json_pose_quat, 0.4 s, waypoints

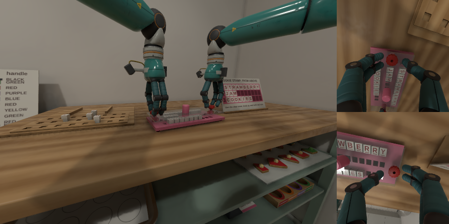R 585 -297 60, 1 0 -100, 40 -91 0, 40, tips 0 -29 145, 12 28 147, -12 28 147. L 547 -62 57, 1 2 -100, 96 26 1, 40, tips 0 29 146, 12 -28 147, -12 -28 147. Base. Head -14 14. Camera 188 -22 136, 94 -23 -24, -24 -97 0
{"right": {"position": [0.585, -0.297, 0.060], "rotation": [0.001, -0.978, -0.206, -0.004], "gripper": 0.040, "thumb": [0.000, -0.029, 0.145], "index": [0.012, 0.028, 0.147], "middle": [-0.012, 0.028, 0.147]}, "left": {"position": [0.547, -0.062, 0.057], "rotation": [0.003, -0.606, -0.795, -0.009], "gripper": 0.040, "thumb": [0.000, 0.029, 0.146], "index": [0.012, -0.028, 0.147], "middle": [-0.012, -0.028, 0.147]}, "base": [0.000, 0.000, 0.000], "head": [-0.240, 0.245]}

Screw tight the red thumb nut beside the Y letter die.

{"right": {"position": [0.585, -0.300, 0.058], "rotation": [0.000, -0.771, -0.637, -0.003], "gripper": 0.029, "thumb": [0.000, -0.023, 0.145], "index": [0.012, 0.023, 0.147], "middle": [-0.012, 0.023, 0.147]}, "left": {"position": [0.546, -0.061, 0.056], "rotation": [-0.001, -0.165, -0.986, -0.010], "gripper": 0.028, "thumb": [0.000, 0.022, 0.146], "index": [0.012, -0.023, 0.147], "middle": [-0.012, -0.023, 0.147]}, "head": [-0.242, 0.245]}
